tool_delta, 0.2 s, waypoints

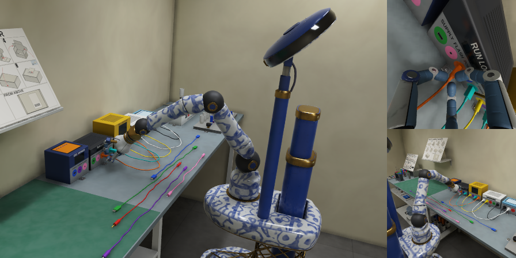R -343 729 1610, -66 72 24, -3 -34 94, 15, tips 0 -16 133, 13 8 132, -13 8 133. Base. Camera 1573, 3 33 94, 100 -8 0

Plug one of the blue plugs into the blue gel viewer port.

R498499496500500500504t500499500i502501500m499500500
